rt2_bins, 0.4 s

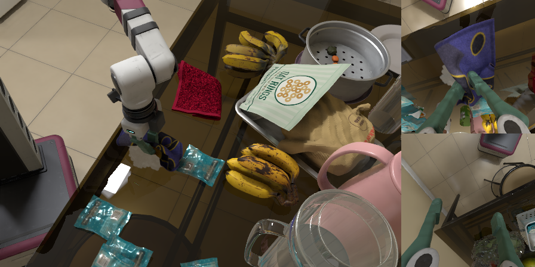R 562 -212 981, 0 0 -100, 0 100 0, 100. L 286 406 766, 13 11 -99, -66 75 0, 2. Camera 693 277 1459, -48 30 -83, 40 91 10

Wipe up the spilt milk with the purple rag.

0 128 128 128 128 128 128 0 122 113 128 128 128 128 241
